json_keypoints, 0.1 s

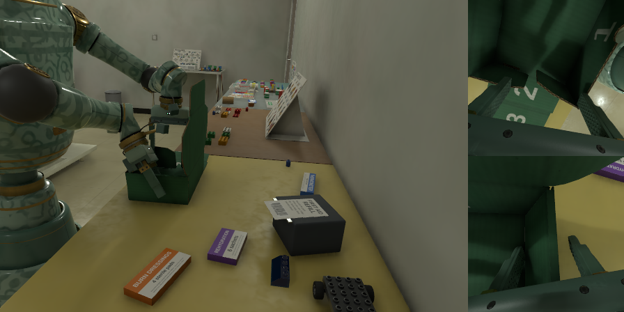R 478 -111 816, 55 -18 -81, 16 -93 32, 65. L 438 105 864, -3 0 -100, -99 -14 3, 98. Base. Camera 717 -823 1176, -8 94 -33, 99 10 5
{"right": {"points": [411.8, -89.0, 913.2, 471.4, -71.1, 802.2, 485.2, -150.1, 829.1]}, "left": {"points": [442.1, 104.3, 984.2, 379.5, 96.4, 866.2, 496.8, 112.9, 862.4]}, "base": [0.0, 0.0, 0.000]}

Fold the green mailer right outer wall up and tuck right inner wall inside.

{"right": {"points": [413.1, -92.9, 909.6, 475.3, -92.3, 804.5, 482.6, -134.0, 818.0]}, "left": {"points": [444.0, 104.3, 975.9, 380.4, 96.6, 858.1, 498.8, 113.6, 853.9]}, "base": [0.0, -0.1, 0.000]}
